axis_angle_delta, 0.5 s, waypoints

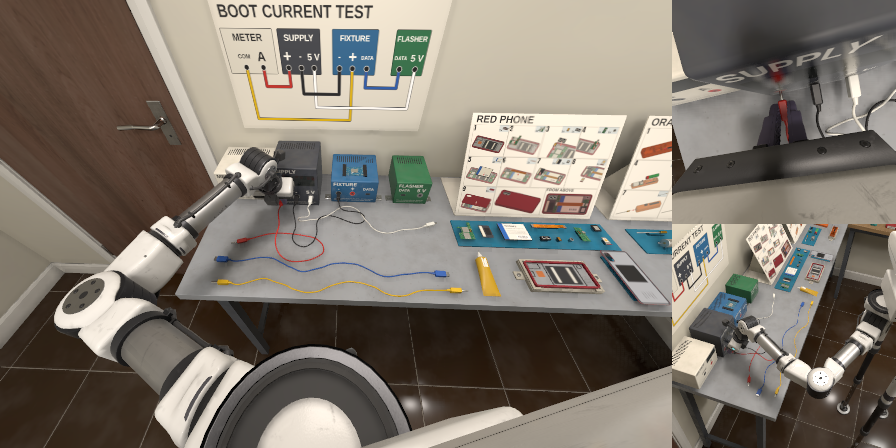R 841 14 49, 42 -12 -90, -27 -96 0, 11. Camera 245 -18 596, 64 -15 -76, -24 -97 0

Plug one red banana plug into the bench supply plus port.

position: 1.5 -0.4 0.0; rotation: 0.06 -1.00 -0.02 0.2; gripper: 0.0
